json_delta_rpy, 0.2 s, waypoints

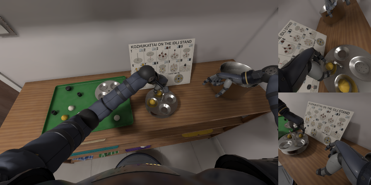R 464 -419 153, -19 46 -87, 92 38 0, 52, tips 15 1 125, 15 92 126, 6 44 74, -10 40 66, -21 39 60. L 507 -149 104, 0 1 -100, -60 80 0, 21, tips 15 -22 124, 15 -71 125, 7 -44 65, -10 -42 58, -22 -41 53. Base. Head -3 55. Camera 122 -5 641, 57 -3 -82, -6 -100 0

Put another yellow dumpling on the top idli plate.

{"right": {"position": {"x": -0.2, "y": 0.2, "z": 0.0}, "thumb": {"thumb_x": -0.1, "thumb_y": -0.2, "thumb_z": 0.0}, "middle": {"middle_x": 0.0, "middle_y": 0.3, "middle_z": 0.4}, "ring": {"ring_x": 0.0, "ring_y": 0.0, "ring_z": 0.1}, "little": {"little_x": 0.3, "little_y": 0.3, "little_z": 0.4}}, "left": {"position": {"x": -5.1, "y": 30.1, "z": 13.8}, "rotation": {"roll": 0.0, "pitch": 0.1, "yaw": 0.0}, "grip": 0.32, "thumb": {"thumb_x": 0.0, "thumb_y": 6.3, "thumb_z": 0.0}, "index": {"index_x": 0.0, "index_y": -7.8, "index_z": -0.1}, "middle": {"middle_x": 0.0, "middle_y": 0.0, "middle_z": 6.0}, "ring": {"ring_x": 0.0, "ring_y": 1.0, "ring_z": 6.0}, "little": {"little_x": 0.1, "little_y": 0.0, "little_z": 2.8}}}
